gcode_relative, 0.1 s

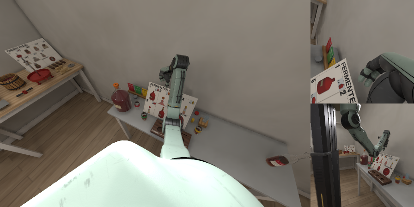R 512 485 339, -1 1 -100, 35 94 1, 55, tips 19 19 149, 31 93 150, 8 94 150, -13 48 79. Camera 77 59 861, 39 48 -79, 78 -63 0

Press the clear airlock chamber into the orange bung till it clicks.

G91 G1 X15.5 Y-18.9 Z0.4 A-0.1 B-0.2 C0.3 S55.4
